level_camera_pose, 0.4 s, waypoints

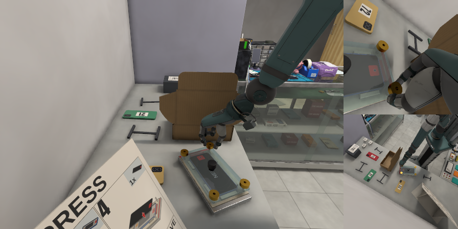R 133 401 516, 0 100 0, -90 0 43, 11, tips 15 28 124, 16 63 125, 7 45 63. Base. Camera 452, 0 49 87, 100 -1 0
R533600379500600500410500543011t500500500i500500500m500500500 B500500500

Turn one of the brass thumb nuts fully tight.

R533600379500600500410500543018t496496500i504504500m500500503
